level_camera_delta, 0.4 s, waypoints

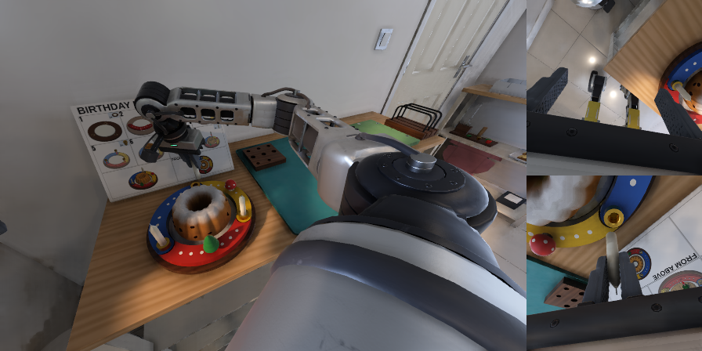R -210 315 433, 5 95 30, -99 0 16, 14. L -399 203 88, 0 100 0, 58 0 81, 110. Base. Head -54 40. Camera 438, 0 64 77, 100 0 0

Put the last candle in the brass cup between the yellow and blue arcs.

R488509487500500500495 L500500500 B500500500
